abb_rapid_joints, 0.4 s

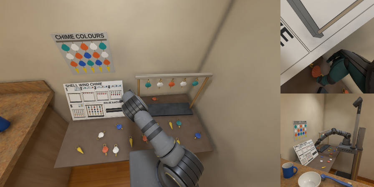R joints -37 68 -27 74 3 11 30, 619 152 56, 0 -10 -99, 100 -2 0, 33, tips 13 8 104, 12 72 105, 5 36 62. Torso joints 588. Base. Head -7 49. Camera 18 150 818, 66 -8 -75, -12 -99 0
MoveAbsJ [-37.1,67.8,-26.6,74.3,2.6,10.7,29.9], vmax, fine, tool0;
g_MoveTo 33.4;
Set_thumb [12.7,7.8,104.2];
Set_index [12.2,71.5,104.8];
Set_middle [5.3,36.2,62.2];
Set_torso [588.1];
Set_base [0.0,0.0,0.0];
Set_head [-6.7,48.6];

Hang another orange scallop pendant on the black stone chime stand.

MoveAbsJ [-37.6,75.0,-28.3,69.6,4.1,9.5,33.2], vmax, fine, tool0;
g_MoveTo 33.2;
Set_thumb [12.6,8.3,104.2];
Set_index [12.6,72.0,104.8];
Set_middle [5.3,36.2,62.4];
